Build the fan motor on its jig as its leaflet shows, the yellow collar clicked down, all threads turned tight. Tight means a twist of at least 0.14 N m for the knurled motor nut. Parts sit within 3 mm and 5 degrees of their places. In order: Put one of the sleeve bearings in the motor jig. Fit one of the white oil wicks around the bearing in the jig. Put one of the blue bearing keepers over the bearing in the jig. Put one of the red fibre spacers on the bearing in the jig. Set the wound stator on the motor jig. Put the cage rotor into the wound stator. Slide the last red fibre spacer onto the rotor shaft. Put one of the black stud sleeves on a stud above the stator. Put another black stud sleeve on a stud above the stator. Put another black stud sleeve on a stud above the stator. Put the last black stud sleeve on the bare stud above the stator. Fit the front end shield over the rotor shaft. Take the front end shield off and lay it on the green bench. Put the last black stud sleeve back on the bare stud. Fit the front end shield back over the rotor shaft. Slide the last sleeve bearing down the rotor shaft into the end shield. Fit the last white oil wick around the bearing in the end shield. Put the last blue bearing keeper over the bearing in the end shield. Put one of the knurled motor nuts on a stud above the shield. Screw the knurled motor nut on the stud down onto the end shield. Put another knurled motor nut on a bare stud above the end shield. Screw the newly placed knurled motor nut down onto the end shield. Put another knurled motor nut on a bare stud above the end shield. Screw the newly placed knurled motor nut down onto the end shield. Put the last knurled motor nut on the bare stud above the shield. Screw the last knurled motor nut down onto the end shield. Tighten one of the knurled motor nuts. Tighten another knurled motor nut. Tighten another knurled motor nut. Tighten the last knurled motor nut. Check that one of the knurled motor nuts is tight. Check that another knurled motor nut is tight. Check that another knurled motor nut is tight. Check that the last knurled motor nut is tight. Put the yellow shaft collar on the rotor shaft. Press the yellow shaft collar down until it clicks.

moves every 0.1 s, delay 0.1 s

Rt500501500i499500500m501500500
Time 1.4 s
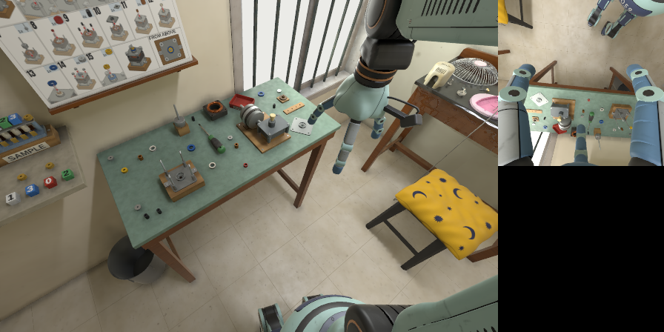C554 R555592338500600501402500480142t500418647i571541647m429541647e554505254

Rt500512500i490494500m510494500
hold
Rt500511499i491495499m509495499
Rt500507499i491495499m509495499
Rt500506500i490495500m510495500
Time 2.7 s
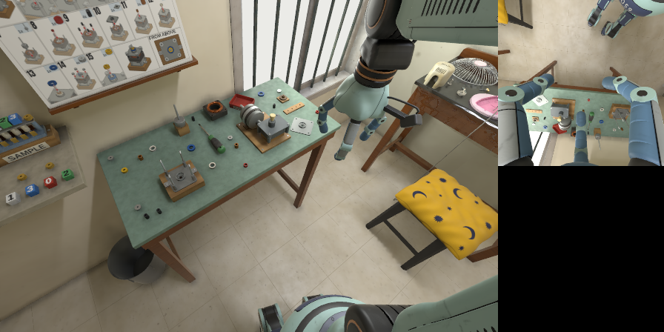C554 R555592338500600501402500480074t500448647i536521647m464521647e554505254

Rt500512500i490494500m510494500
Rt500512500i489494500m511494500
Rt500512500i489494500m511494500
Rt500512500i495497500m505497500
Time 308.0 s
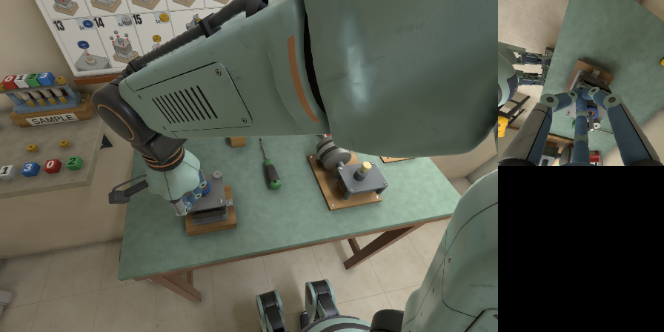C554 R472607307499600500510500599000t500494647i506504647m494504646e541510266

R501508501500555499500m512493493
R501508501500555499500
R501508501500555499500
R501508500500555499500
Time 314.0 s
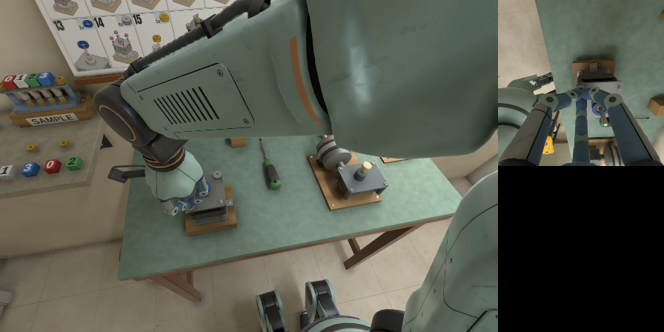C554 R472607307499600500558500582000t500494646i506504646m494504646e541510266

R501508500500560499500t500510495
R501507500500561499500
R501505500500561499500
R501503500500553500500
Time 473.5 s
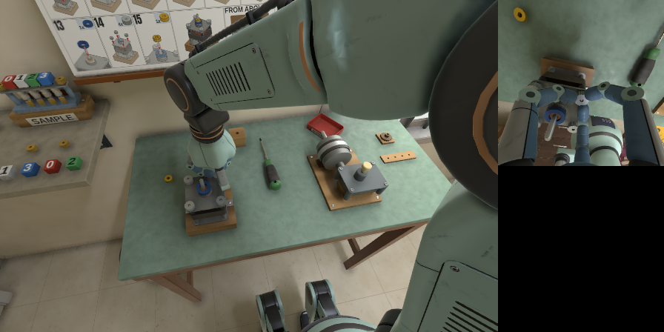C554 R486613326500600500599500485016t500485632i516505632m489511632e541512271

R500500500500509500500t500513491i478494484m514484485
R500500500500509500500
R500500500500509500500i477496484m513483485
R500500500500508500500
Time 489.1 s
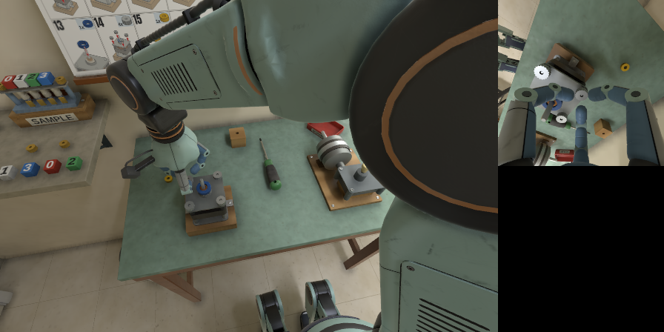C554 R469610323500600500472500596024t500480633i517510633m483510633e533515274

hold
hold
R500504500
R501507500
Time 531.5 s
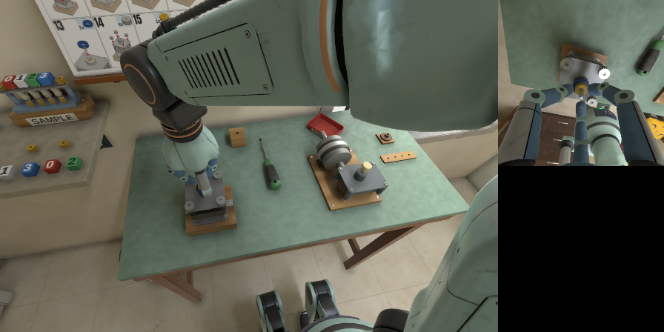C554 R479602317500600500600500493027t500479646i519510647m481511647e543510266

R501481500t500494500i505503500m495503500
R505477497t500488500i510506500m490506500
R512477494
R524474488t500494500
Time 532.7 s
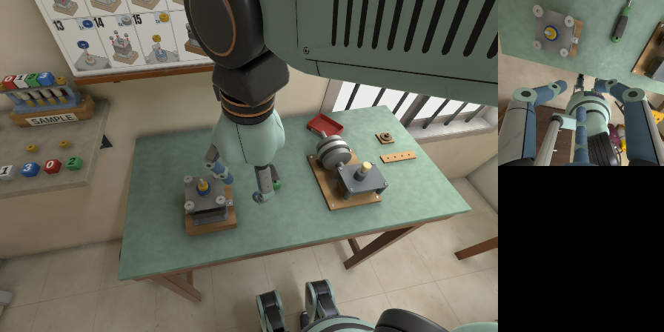C554 R504580304500600500600500493050t500467647i529516647m471517647e567505244

hold
hold
hold
hold
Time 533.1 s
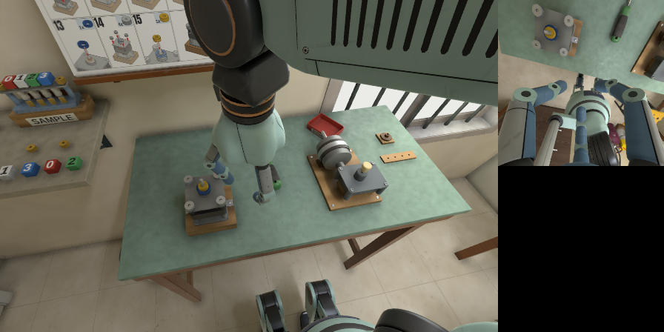C554 R504580304500600500600500493050t500467647i529516647m471517647e567505245

hold
hold
hold
hold
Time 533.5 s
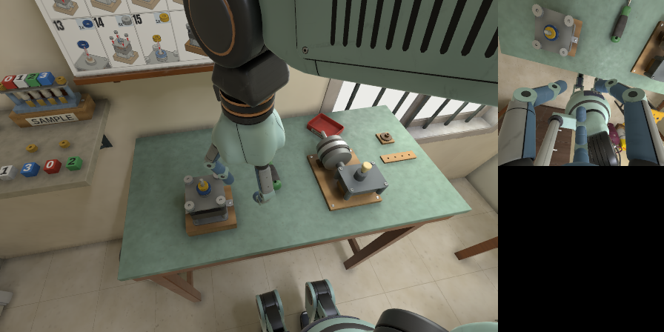C554 R504580304500600500600500493050t500467647i529516647m471517647e567505245

done
